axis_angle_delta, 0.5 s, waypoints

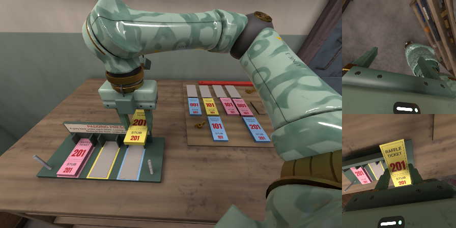R 443 -125 133, -1 -1 -100, -63 -77 1, 49. L 321 404 58, 0 0 -100, 0 -100 0, 110. Base. Head -37 41. Camera 200 -50 384, 60 -45 -66, -60 -80 0

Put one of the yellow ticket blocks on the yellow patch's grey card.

right position: 2.1 11.0 -1.3; rotation: 0.42 -0.91 -0.01 1.1; gripper: 4.4
left position: -0.1 0.0 0.0; rotation: -0.93 -0.33 -0.13 0.1
base: 0.0 0.0 0.0
